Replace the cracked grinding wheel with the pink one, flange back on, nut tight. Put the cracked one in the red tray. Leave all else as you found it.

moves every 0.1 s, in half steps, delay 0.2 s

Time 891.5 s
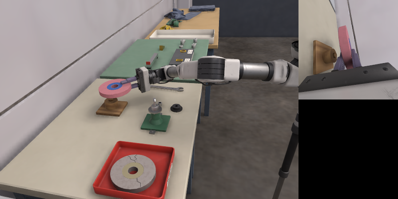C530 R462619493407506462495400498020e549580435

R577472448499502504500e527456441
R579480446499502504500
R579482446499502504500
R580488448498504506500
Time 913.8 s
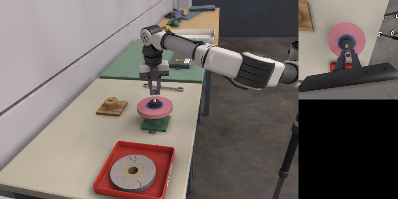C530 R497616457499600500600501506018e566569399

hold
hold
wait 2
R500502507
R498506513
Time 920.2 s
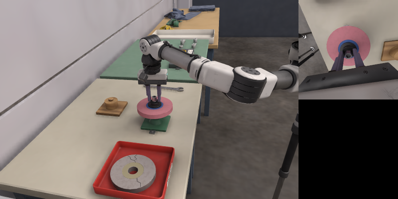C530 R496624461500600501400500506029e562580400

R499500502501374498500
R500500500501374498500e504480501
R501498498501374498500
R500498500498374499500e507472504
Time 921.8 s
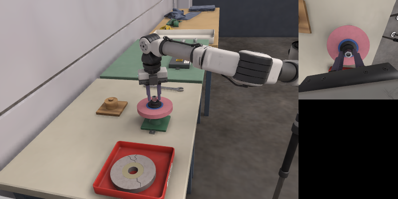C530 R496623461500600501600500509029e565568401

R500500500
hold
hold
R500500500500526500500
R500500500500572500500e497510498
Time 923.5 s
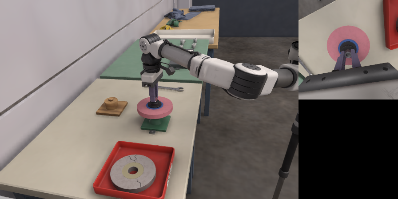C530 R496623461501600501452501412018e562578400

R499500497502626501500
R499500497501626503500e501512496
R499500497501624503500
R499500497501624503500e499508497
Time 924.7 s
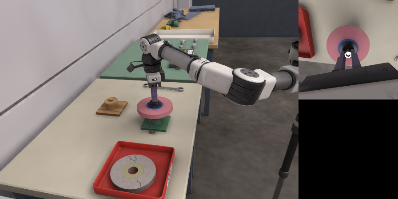C530 R496623461501600501510499600018e561583400

hold
hold
hold
R498500499500498500511
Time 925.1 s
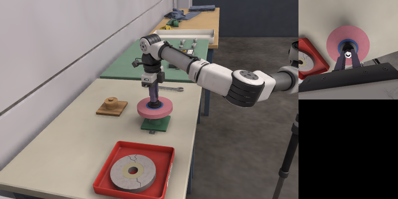C530 R496623461501600501543499590018e561583400

hold
hold
hold
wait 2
R500500500500474500500
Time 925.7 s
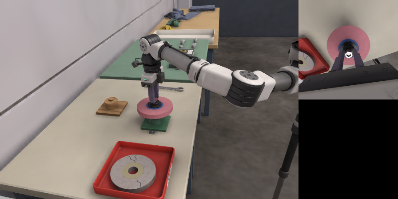C530 R496623461501600501542499591029e561583400

R500500500500428500500e505490496
R500500500500390500500
R500498500500376500500e503486499
R500500500500374500500
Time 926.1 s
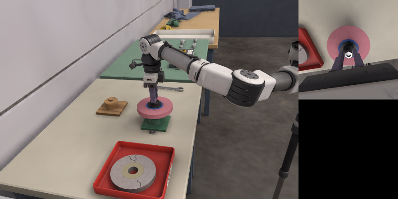C530 R496623461500600501513499599029e561583400

R500500500500374500500e502484501
R500500500501374498500
R500500500501374498500e504480501
R500502500499374497500
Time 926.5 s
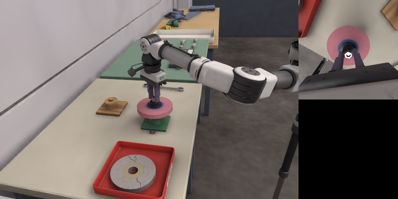C530 R496623461500600501432499573029e562580400

R500500500498376499500e507480500
R500500500500376500500
R501500498500374500500e508478498
R500498500501374498500
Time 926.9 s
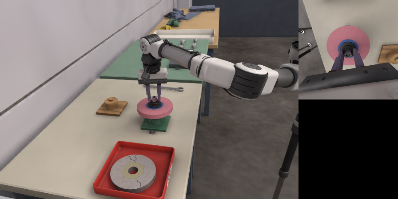C530 R496623461500600501400500496029e563577400

R499498502501374498500e504476505
R499500502498374499500
R500500500498374499500e506474506
R502500501500376500500
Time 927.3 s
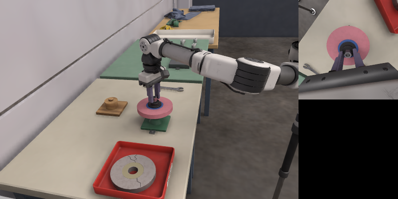C530 R496623461500600501449501414029e564572401

R501500498501374498500e508476503
R500500500501374498500e503490502
R500500500500374500500e500500500
R499500502500376500500
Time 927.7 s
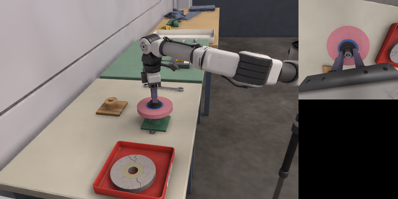C530 R496623460501600501522501403029e565569401

R500500500500374500500
R500500500501374498500e500500500
R500500500501374498500
R500500500500400500471
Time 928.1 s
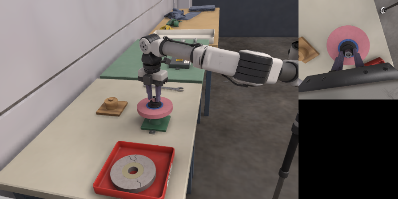C530 R496623461500600501589500454029e565568402

R500500500500446500500
hold
hold
hold
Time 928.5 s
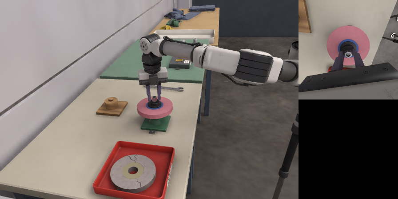C530 R496623461500600501600500509029e565567402

hold
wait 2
R500500500500526500500
R500500500499572502500e497510498
R500500500499610502500
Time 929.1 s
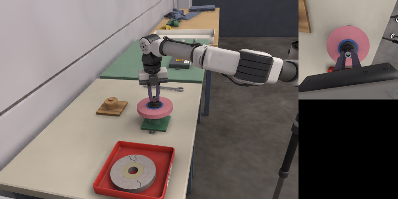C530 R496623461500600501600499509018e565567402

R500500500499624502500e492522497
R500500500500626500500
R500500500499626502500e495518497
R500500500501626503500
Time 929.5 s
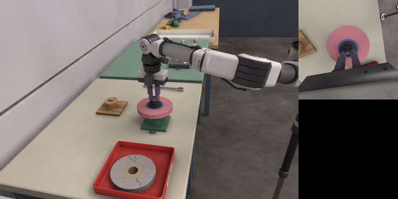C530 R496623461501600501585500448018e564571401

R500500500502626501500e498516496
R501500498502626501500
R501500498502626501500e497516498
R501500498500624500500
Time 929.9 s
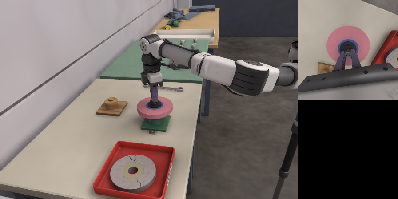C530 R496624461500600501503501400018e563576400

R501500498502624501500e497514498
R501500498502626501500
R499500497501626503500e497516498
R499500497500626500500
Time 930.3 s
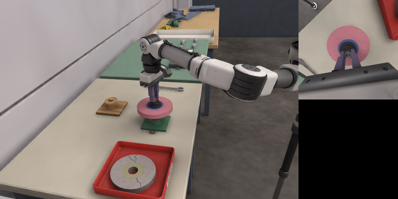C530 R496624461501600501434501425018e562579400

R499500497500626500500e497512501
R499500497501626503500
R499500497501624503500e499508497
R499500497502624501500
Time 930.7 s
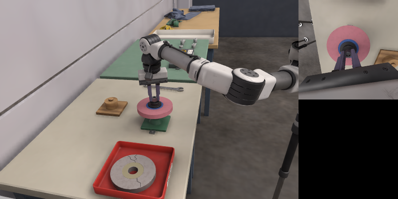C530 R496624461501600501400501503018e561582400

R499500497500626500500e501506498
R499500497501626503500
R499500497501626503500e505488496
R499500497501626503500e504482498
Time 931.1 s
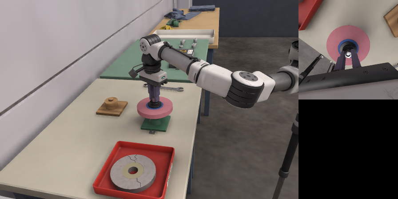C530 R496624461501600501438500578018e561584400

R499500497499626502500e503488499
R498500499500598500500
R498500499502552501500
hold
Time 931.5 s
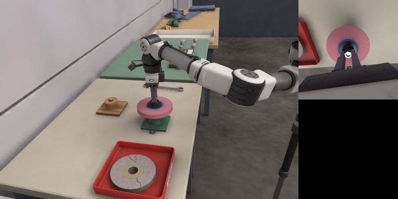C530 R496624461500600501520499598018e561582400

R498500499500502500500
hold
hold
R498500499500498500511
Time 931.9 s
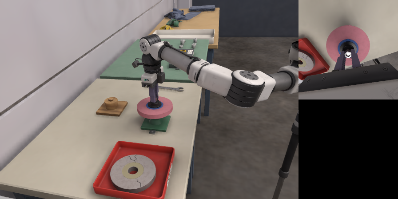C530 R496624461501600501543499590018e561583400

hold
hold
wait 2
R500498500
R500498500500492500500
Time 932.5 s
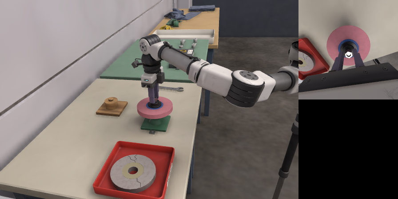C530 R496624461501600501542499591029e561583400

R500500500500452500500e505492496
R500500500500408500500
R500500500500380500500e504486498
R500500500500374500500
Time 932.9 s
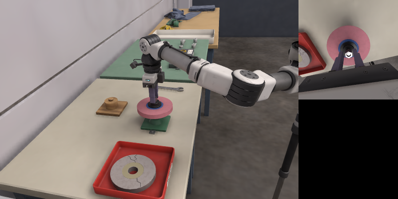C530 R496624461500600501523499597029e561583400

R500500500500374500500e502484501
R500500500500374500500e504482501
R500500500501374498500
R500500500501374498500e504484501
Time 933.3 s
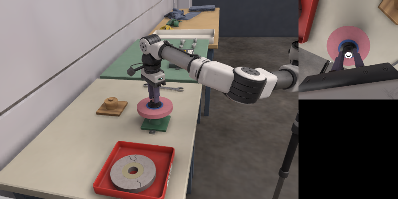C530 R496624461500600501441499580029e562580400

R500500500500376500500
R500500500498376499500e502480504
R502500501499374497500e505478503
R500498500501374498500
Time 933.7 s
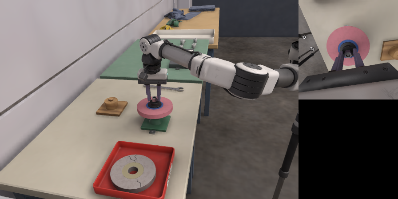C530 R496624461500600501400500496029e563576400

R500500500500374500500e506480502
R500500500500374500500
R499500502500374500500e504478505
R500500500501374498500e506474506
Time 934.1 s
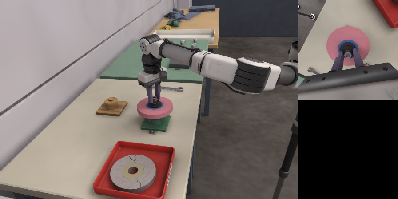C530 R496624460500600501431501428029e564573400

R500500500501374498500
R500500500501374498500
R500500500500376500500e500498500
R500500500498376499500
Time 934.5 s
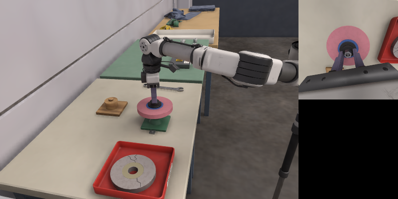C530 R496624461500600501512501401029e565568401

R502500501501374498500e498504499
R500500500500374500500
R500500500500374500500
R500500500500382500471
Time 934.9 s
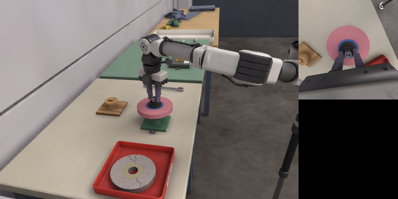C530 R496624461500600501583500445029e565568402

R500500500501422498500
hold
hold
hold
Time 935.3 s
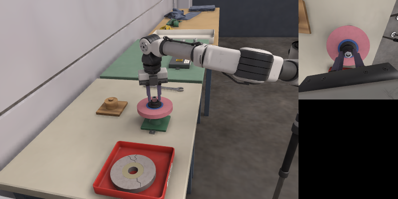C530 R496624461500600501600499508025e565566402

R500500500499500502500
R500500500499508502500
R500500500500548500500
R500500500500594500500e495518497
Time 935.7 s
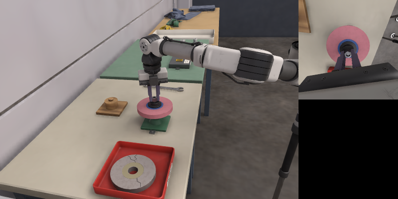C530 R496624461500600501600500507018e565566402

R500500500499620502500
R500500500501624503500e494522494
R500500500502624501500
R500500500500626500500e495520497
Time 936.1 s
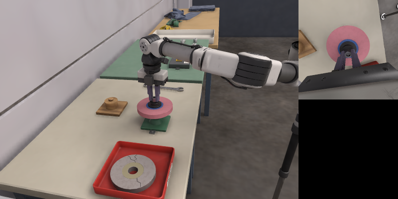C530 R496624461500600501585500447018e565569401

R500500500500626500500
R500500500502626501500e498516496
R501500498502626501500
R501500498502626501500e499518494
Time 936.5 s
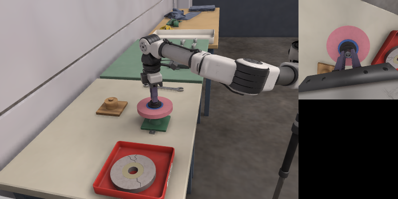C530 R496624461501600501504501400018e563575401

R501500498502626501500
R501500498502626501500e498516496
R501500498502624501500
R499500497501624503500e501510496
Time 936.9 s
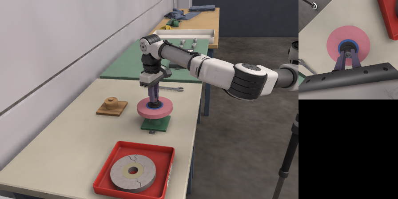C530 R496624461501600501426501433018e562579400

R499500497501626503500
R499500497502626501500
R499500497500626500500e498514499
R499500497499626502500
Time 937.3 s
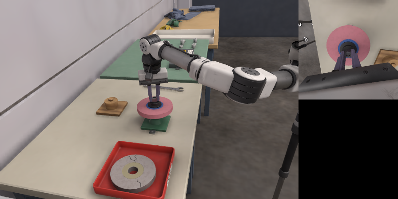C530 R496624461500600501400500503018e562581400

R499500497501624503500e498508499
R499500497502624501500
R498500496502626501500e498510499
R498500496502626501500
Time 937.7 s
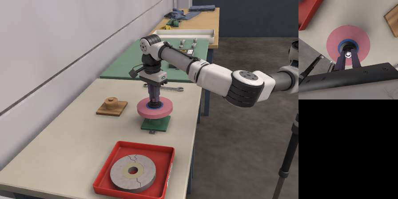C530 R496624461501600501438500578018e561584400

R498500496501626503500e502502497
R498500499502618501500
R498500499502576501500
R498500499502532501500
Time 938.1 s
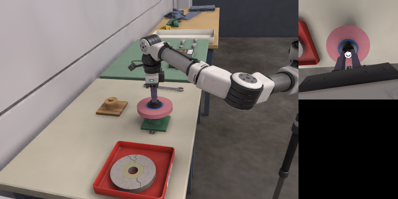C530 R496624461501600501520499598018e561585400

hold
hold
R498500499502498501511
hold
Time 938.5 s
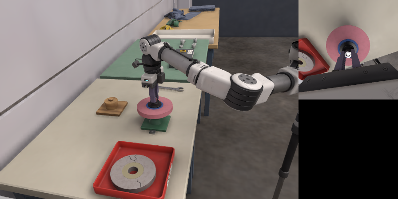C530 R496624461501600501543499590018e560586400

hold
hold
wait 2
R500500500500492500500
R500500500500452500500e503480499
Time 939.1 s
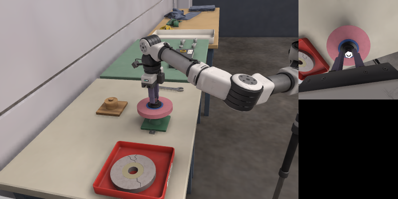C530 R496624461500600501543499591029e561586400

R500500500500406500500e509460497
R500498500500380500500
R500498500500376500500e504476501
R500500500501374498500
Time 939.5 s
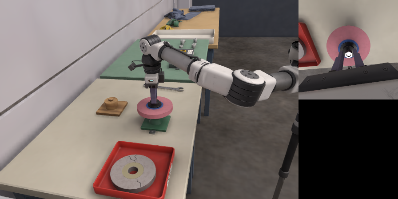C530 R496624461500600501502499600029e561583400

R500500500501374498500e504480501
R500502500501374498500
R500500500498374499500e502482504
R500500500498374499500e502482504
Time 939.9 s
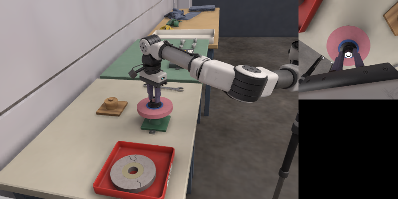C530 R496624461500600501425499566029e562579400

R500500500498374499500e505476503
R500498500500374500500
R500500500500374500500
R500500500501376498500
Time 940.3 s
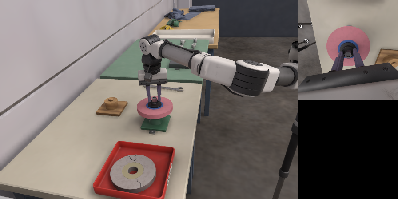C530 R496624461500600500401500484029e563575400

R500500500501376498500
R500500500500374500500e505480503
R500500500500374500500
R500500500500374500500e506472506
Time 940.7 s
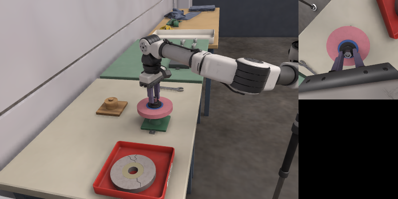C530 R496624461500600501448501415029e564573400

R500500500501374498500
R500498500501374498500
R501500503501374498500
R500500500500374500500e498506499
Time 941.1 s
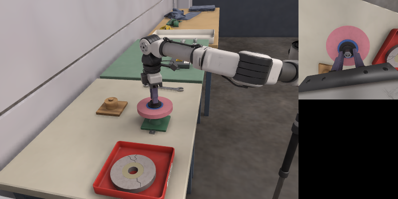C530 R496624460500600501533501405029e565568401

R500500500498376499500
R500500500500376500500
R499500502500382500471e498504499
R500500500500422500500
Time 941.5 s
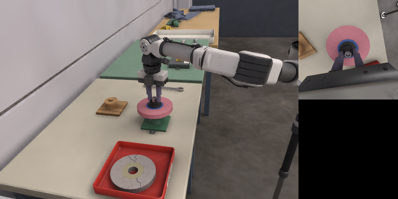C530 R496624461500600501593500464029e565568401

R500502500501468498500
R500500500500494500500
hold
hold
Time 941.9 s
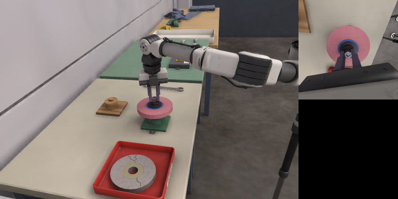C530 R496624461500600501600499508018e565569401

R500500500500508500500
R500500500500546500500
R500500500500588500500
R500500500500612500500e495522497
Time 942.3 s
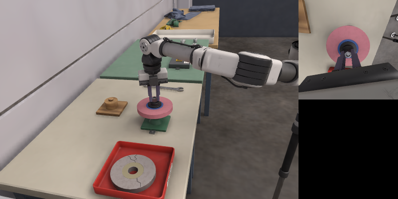C530 R496624461500600501600500505018e565569401

R500500500502616501500
R500500500502616501500e498516496
R500500500502616501500
R500500500502616501500e498516496
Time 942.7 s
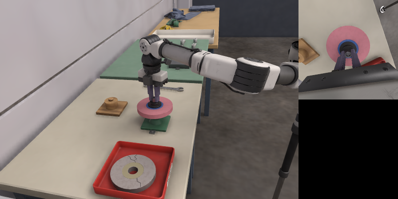C530 R496624461501600501569500427018e563574400

R500500500502616501500
R501500498501618503500e498514496
R501500498501618503500
R501500498502616501500e501512496
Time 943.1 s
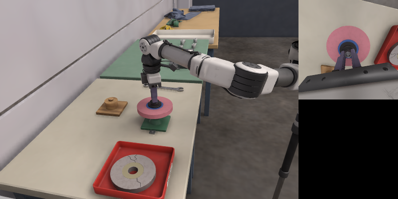C530 R496624461501600501505501400018e563577400

R501500498500616500500
R499500497500618500500
R499500497502618501500e496514499
R499500497502616501500
